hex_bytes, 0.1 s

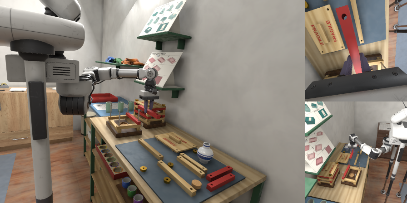R -2 278 998, 0 100 0, -85 0 -53, 23. Base. Camera 490, 2 21 98, 100 -9 0

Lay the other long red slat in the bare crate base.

7A68277DA800800800DF8800800800
